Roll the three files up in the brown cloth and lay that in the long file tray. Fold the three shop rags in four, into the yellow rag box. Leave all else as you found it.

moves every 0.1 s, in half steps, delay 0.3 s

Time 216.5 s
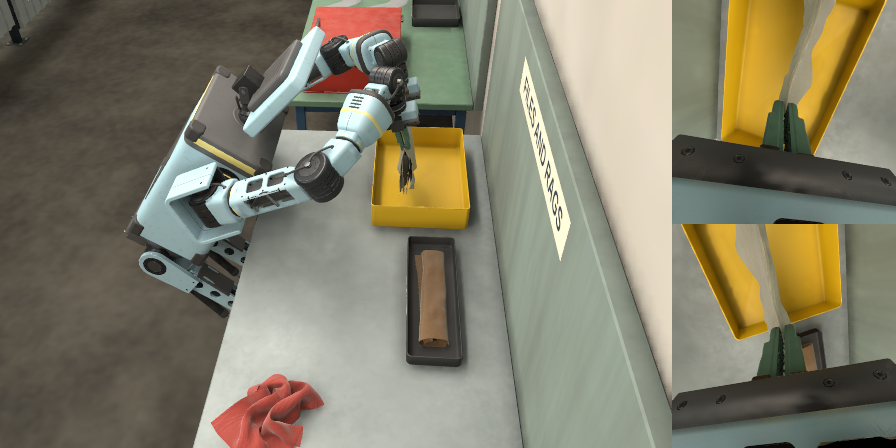C541 R550762627526596505596474490004e492744571 L553762656525596491403525506003e505740723

B502509500
B502509500
B502510500
B502510500
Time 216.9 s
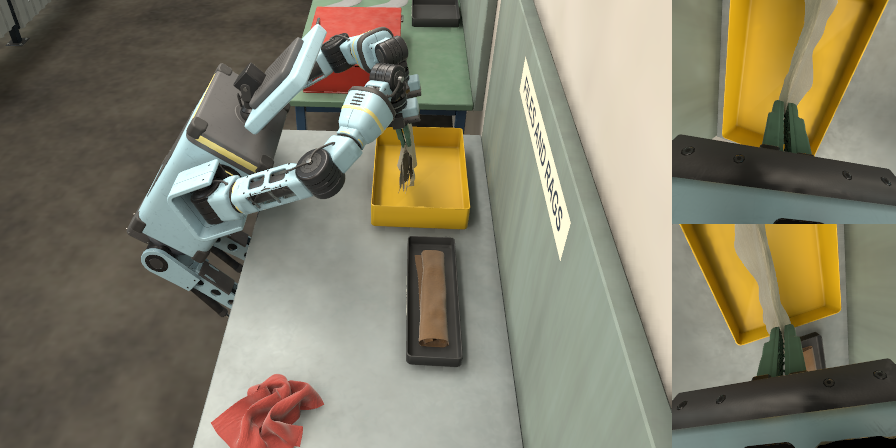C541 R551762630526596505596474490004e493744574 L554762659525596491403525506003e506740727

B502510500
B502510500
B502510500
B502510500
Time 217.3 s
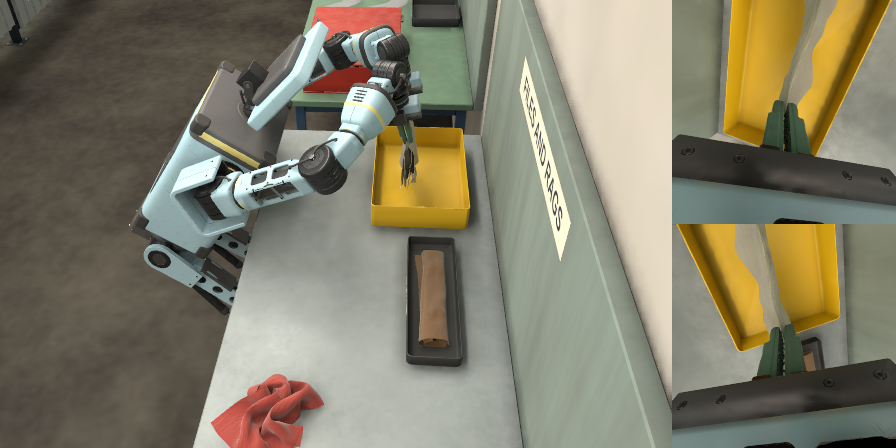C541 R552762635526596505596474490004e495744579 L555762664525596491403525506003e507740731

B502510500
B502510500
B502510500
B502510500
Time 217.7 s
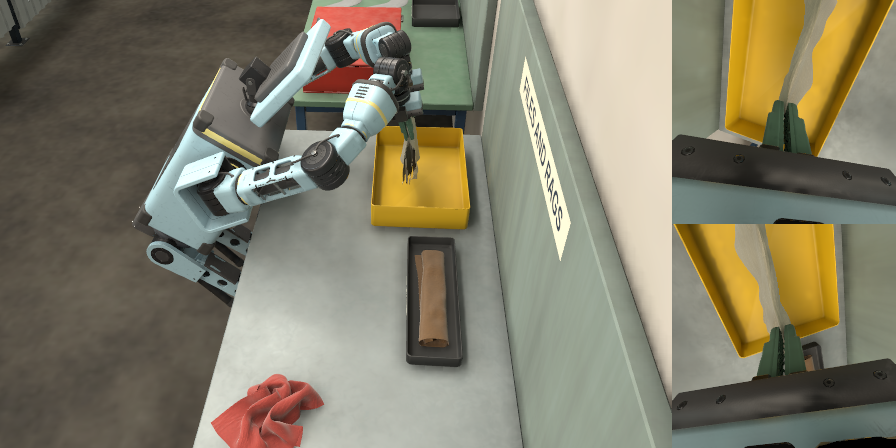C541 R554762639526596505596474490004e496744583 L556762668525596491403525507003e508740735

B502510500
B502509500
B501508500
B501507500
